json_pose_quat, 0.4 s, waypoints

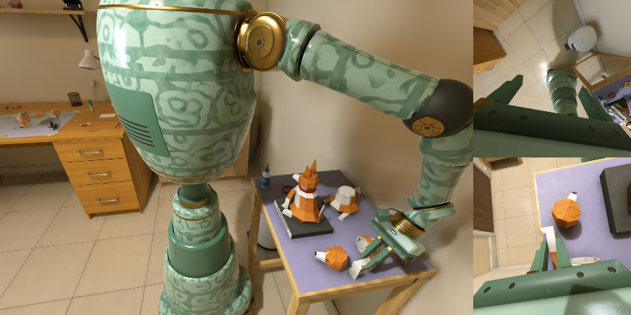R 83 -574 60, -35 31 -88, 64 77 2, 16. L 454 242 365, 0 0 -100, 0 -100 0, 110. Base. Camera -434 -483 606, 70 48 -53, 58 -81 3
{"right": {"position": [0.083, -0.574, 0.060], "rotation": [0.227, -0.328, -0.912, -0.091], "gripper": 0.016}, "left": {"position": [0.454, 0.242, 0.365], "rotation": [0.000, -1.000, 0.000, 0.001], "gripper": 0.110}, "base": [0.000, 0.000, 0.000]}

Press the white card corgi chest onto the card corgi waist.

{"right": {"position": [0.084, -0.575, 0.069], "rotation": [0.226, -0.328, -0.913, -0.091], "gripper": 0.013}}
